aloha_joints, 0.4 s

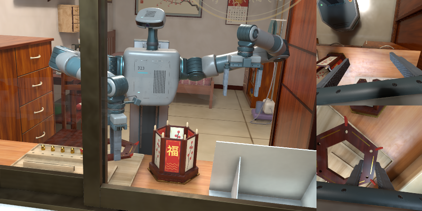R joints 104 23 -110 75 -74 80 -61, 716 -147 138, 0 0 -100, 94 34 1, 37. L joints 132 65 -105 115 -64 103 -128, 463 378 322, 0 0 -100, 0 100 0, 128. Torso joints 640. Base. Camera 1818 -70 655, -96 6 -28, 5 100 4
[2.307, 1.127, -1.836, 2.015, -1.117, 1.803, -2.242, 1.00, 1.823, 0.401, -1.912, 1.315, -1.285, 1.394, -1.070, 0.29, 0.640, 0.000, 0.000, 0.000]

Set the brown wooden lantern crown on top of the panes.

[2.306, 1.128, -1.836, 2.016, -1.118, 1.801, -2.242, 1.00, 1.932, 0.274, -1.830, 1.277, -1.199, 1.523, -1.111, 0.00, 0.641, 0.000, 0.000, 0.000]
